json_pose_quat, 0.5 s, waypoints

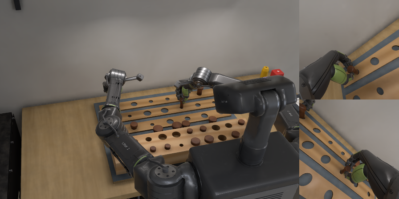R 663 -73 72, 3 0 -100, 99 14 3, 15, tips 15 33 124, 24 63 126, 6 63 125, -10 40 62, -21 40 56. L 740 222 73, 4 1 -100, -100 0 -4, 20, tips 15 -31 123, 24 -66 125, 6 -64 124, -10 -40 62, -21 -39 56. Base. Camera -486 434 1035, 75 -23 -61, -27 -96 3
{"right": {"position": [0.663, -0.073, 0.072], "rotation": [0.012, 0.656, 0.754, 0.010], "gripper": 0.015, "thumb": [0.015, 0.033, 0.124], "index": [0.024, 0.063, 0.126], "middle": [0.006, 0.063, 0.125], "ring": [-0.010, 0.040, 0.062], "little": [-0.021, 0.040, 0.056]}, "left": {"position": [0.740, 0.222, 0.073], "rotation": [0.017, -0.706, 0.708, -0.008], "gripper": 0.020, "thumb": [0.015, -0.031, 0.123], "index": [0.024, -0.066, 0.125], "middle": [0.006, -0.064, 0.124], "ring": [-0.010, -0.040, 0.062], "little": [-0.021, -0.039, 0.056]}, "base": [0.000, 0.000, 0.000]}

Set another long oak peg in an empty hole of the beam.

{"right": {"position": [0.605, -0.051, 0.121], "gripper": 0.000, "thumb": [0.017, 0.046, 0.119], "index": [0.023, 0.053, 0.122], "middle": [0.006, 0.056, 0.123], "ring": [-0.010, 0.041, 0.057], "little": [-0.021, 0.041, 0.052]}, "left": {"position": [0.661, 0.234, 0.111], "rotation": [0.014, -0.701, 0.713, -0.009], "gripper": 0.005, "thumb": [0.016, -0.045, 0.120], "index": [0.022, -0.056, 0.123], "middle": [0.006, -0.059, 0.123], "ring": [-0.010, -0.040, 0.058], "little": [-0.021, -0.041, 0.052]}, "base": [-0.001, 0.000, 0.000]}
